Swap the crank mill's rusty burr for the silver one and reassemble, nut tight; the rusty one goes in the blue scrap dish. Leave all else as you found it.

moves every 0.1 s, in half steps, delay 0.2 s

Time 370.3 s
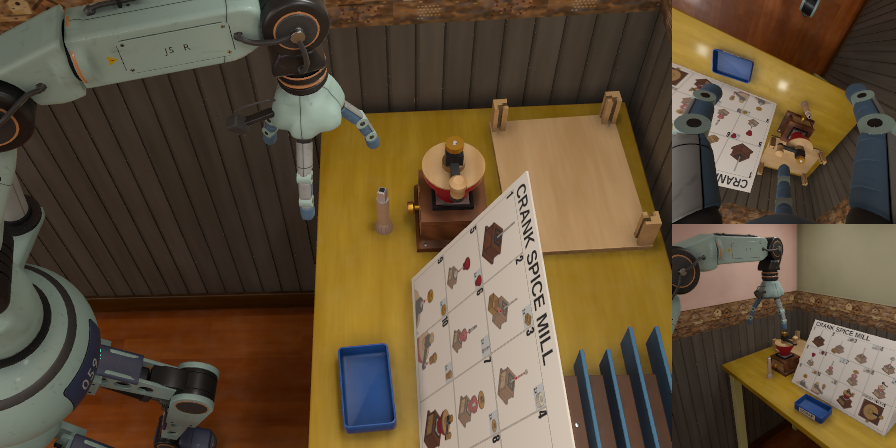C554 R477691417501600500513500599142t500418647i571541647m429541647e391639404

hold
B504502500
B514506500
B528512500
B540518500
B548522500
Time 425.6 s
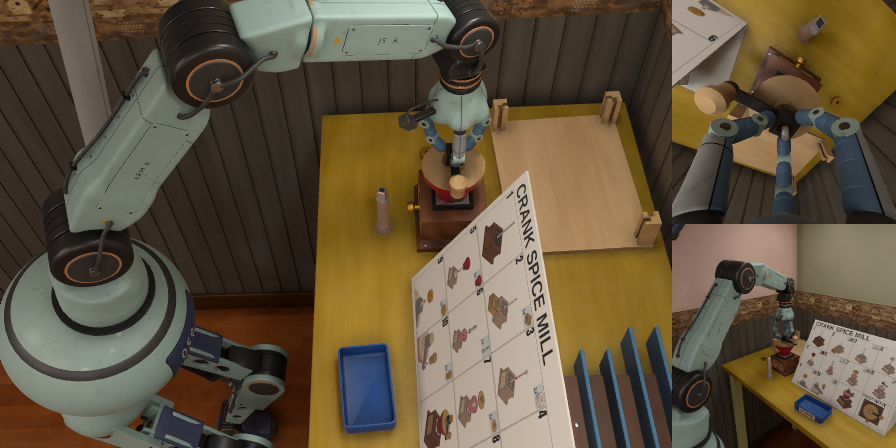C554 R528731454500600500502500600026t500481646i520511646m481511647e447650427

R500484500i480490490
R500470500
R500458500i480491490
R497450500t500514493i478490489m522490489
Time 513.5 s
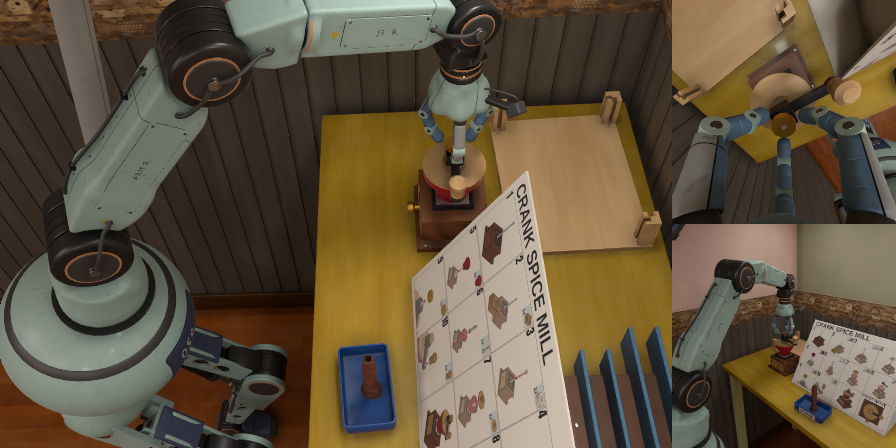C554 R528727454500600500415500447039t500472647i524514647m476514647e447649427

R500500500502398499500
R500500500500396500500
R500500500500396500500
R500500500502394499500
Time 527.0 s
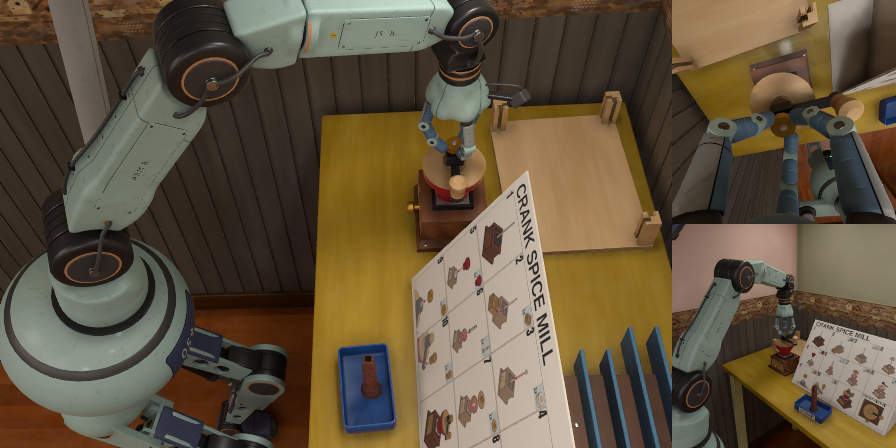C554 R527727454500600500426500432022t500480646i518505645m491516645e446649426

R500498503500534500500t501525487i475502488m512464481
R499498506500522500500
Rt501523487i475505488
R498496504500504500500t501522488m511462481
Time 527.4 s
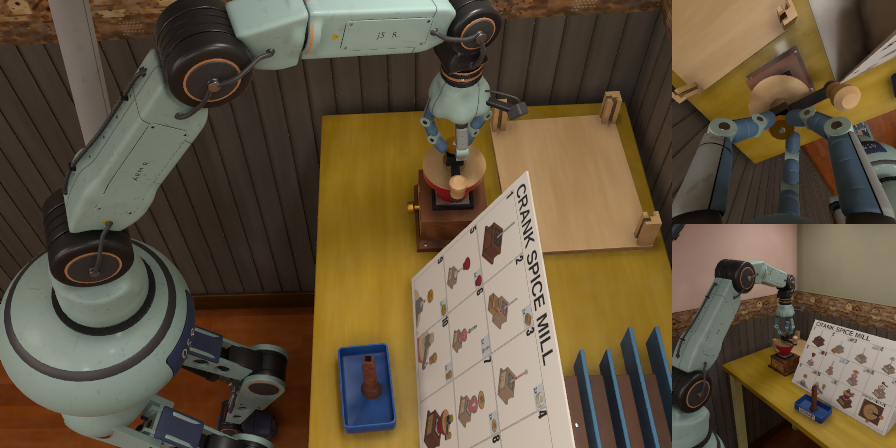C554 R528727453500600500412500452020t500481646i515503644m492519645e447649426

Rt501523487i474506488
Rt501517491i480502491m514472484
Rt500506498i494500498m503489497
Rt500499500i501501500m499500500
Rt500497500i502502500m496501500
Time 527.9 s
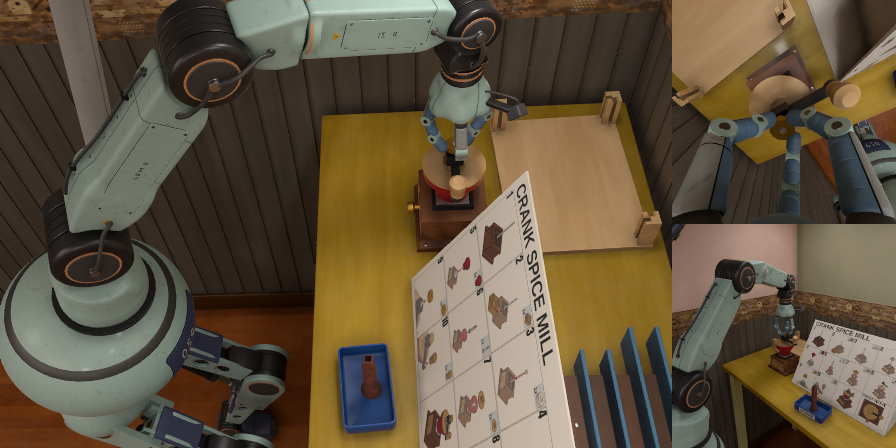C554 R528727453500600500412500453021t500481646i516503644m493519644e447649426

Rt500495500i503504500m494501501
Rt500483500i514513501m480507501
Ri518515501m476502501
Ri512513501m483499501
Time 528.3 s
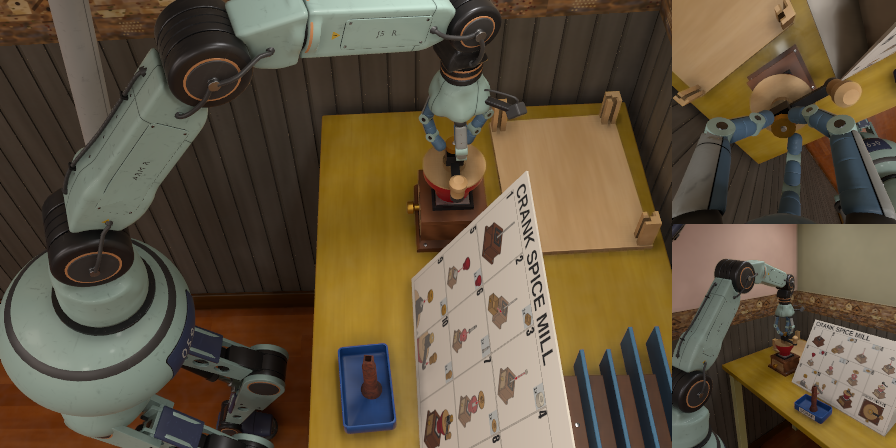C554 R528727454500600500411500454030t500476646i521505645m488521645e446649427

Ri504506501m491496501
Rm497497500
Rm499498500
R500490500i499500500
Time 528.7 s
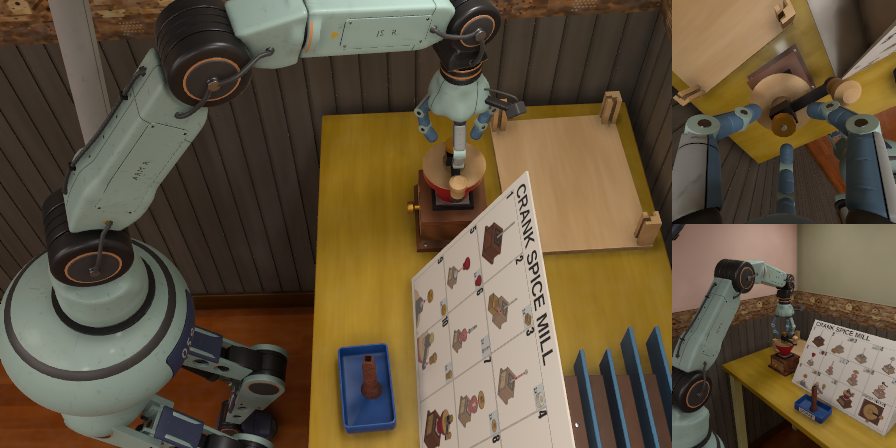C554 R528727454500600500411500454061t500462646i534519646m468521647e446649427

R500478500
R497458500
R491440502
R480432503
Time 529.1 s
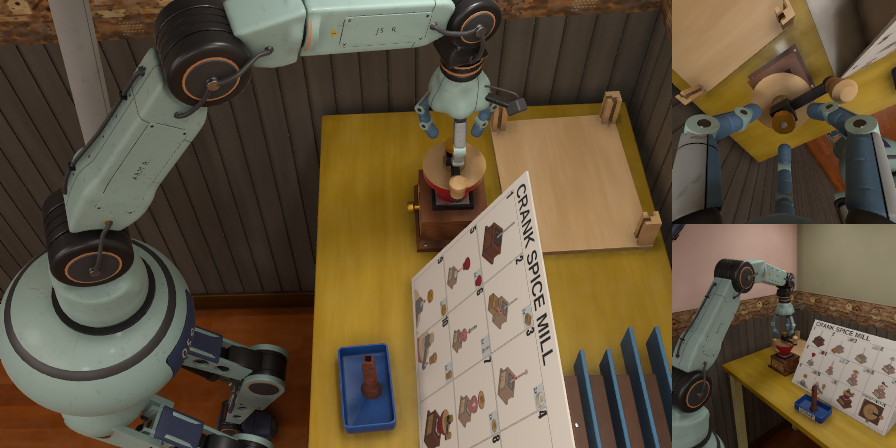C554 R528724454500600500411500454060t500462646i533519647m467520646e446648426

R468434504
R464448502
R468462501501498502500
R480476500
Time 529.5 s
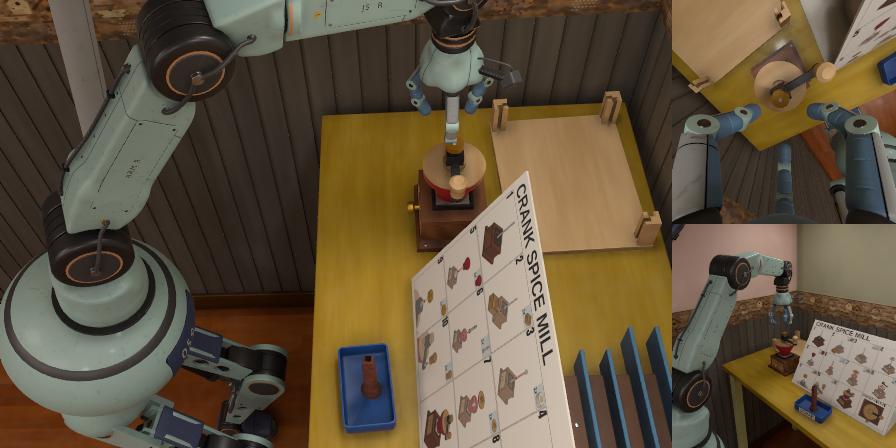C554 R522709454500600500411500454060t500462646i533519647m467520646e439644425

R487488500
R493496500
hold
hold
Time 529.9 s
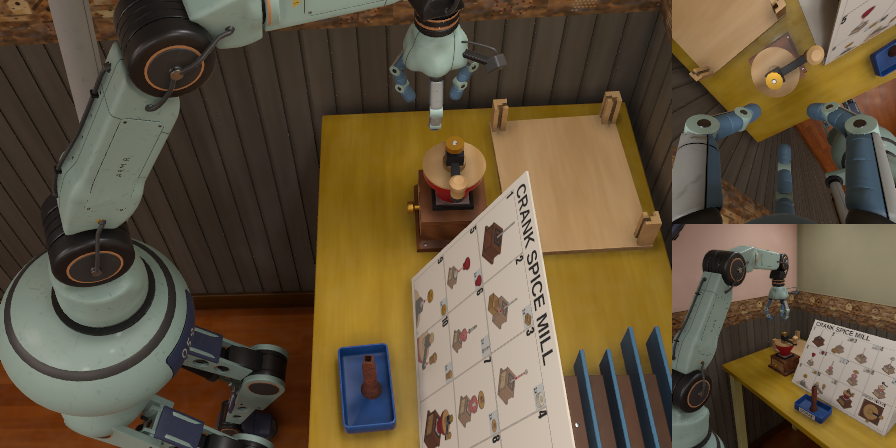C554 R518705455500600500412500453060t500462646i533519647m467520646e436642424

hold
hold
hold
hold
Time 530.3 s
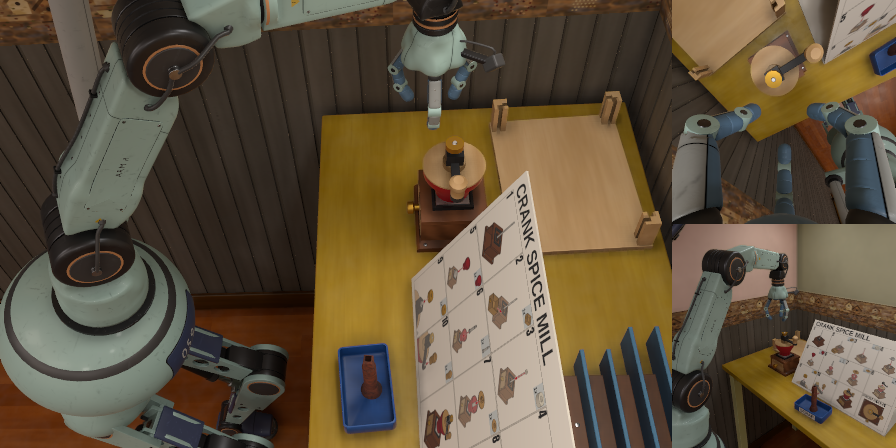C554 R518705455500600500412500453060t500462646i533519647m467520646e437642424

hold
hold
hold
hold
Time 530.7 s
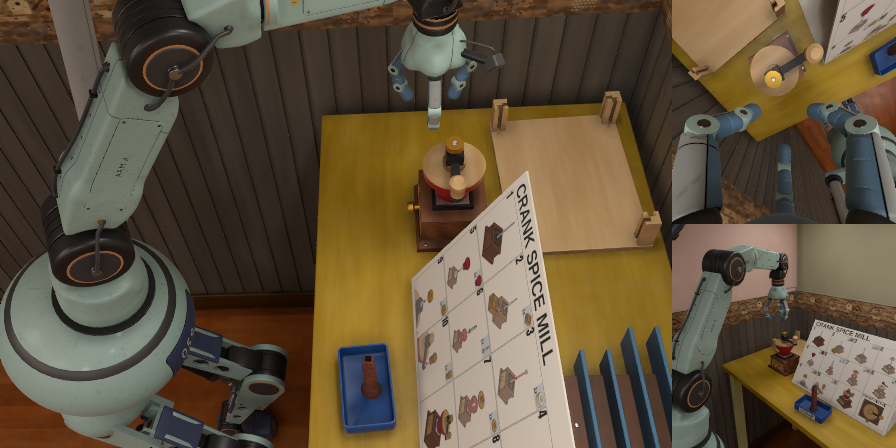C554 R518705455500600500412500453060t500462646i533519647m467520646e437642424

done
